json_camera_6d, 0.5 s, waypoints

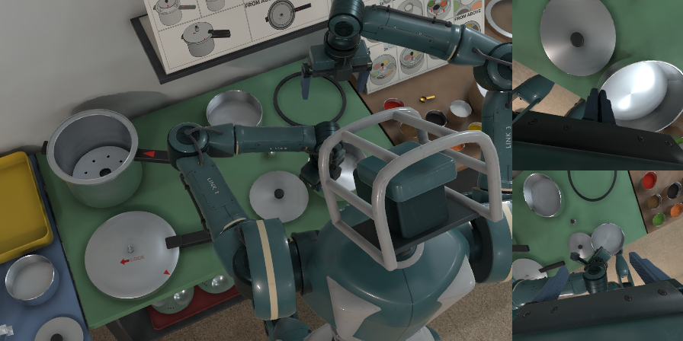R 164 -175 1205, 0 52 86, 99 -14 9, 110. L 156 35 1401, 1 50 86, 69 -63 36, 3. Base. Camera 1307, 0 -52 -86
{"right": {"position": [0.164, -0.175, 1.205], "rotation": [-0.161, -0.846, 0.509, 0.987, -0.137, 0.086], "gripper": 0.110}, "left": {"position": [0.156, 0.035, 1.401], "rotation": [-0.726, -0.591, 0.351, 0.687, -0.629, 0.363], "gripper": 0.003}, "base": [0.000, 0.000, 0.000]}

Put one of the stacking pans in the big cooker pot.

{"right": {"position": [0.164, -0.175, 1.205], "rotation": [-0.161, -0.846, 0.508, 0.987, -0.137, 0.085], "gripper": 0.110}, "left": {"position": [0.066, 0.051, 1.326], "rotation": [-0.928, -0.322, 0.189, 0.374, -0.798, 0.472], "gripper": 0.000}, "base": [0.000, 0.000, 0.000]}
